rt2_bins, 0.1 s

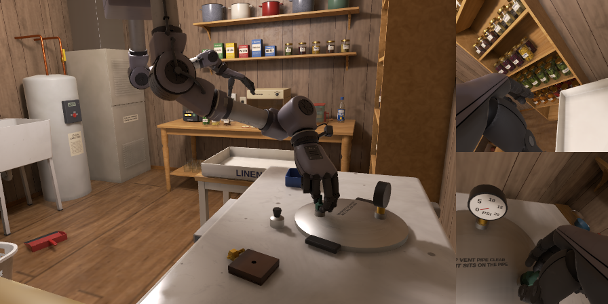R 309 -493 911, 2 0 -100, -17 -98 -1, 28, tips 15 25 124, 22 69 126, 5 68 125, -11 40 66, -27 37 59. L 487 327 1105, 22 1 -98, -95 24 -21, 96, tips 15 12 123, 26 -105 124, 5 -106 125, -16 -106 122, -40 -102 103. Base. Camera -149 -1054 1210, 36 90 -24, 92 -38 -3

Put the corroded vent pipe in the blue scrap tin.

0 128 128 128 128 128 84 180 128 128 128 128 127 128 128 128 128 128 128 128 128 128 128 128 128 128 128 128 128 0 128 128 128 128 128 128 128 128 128 128 128 128 128 128 128 128 128 128
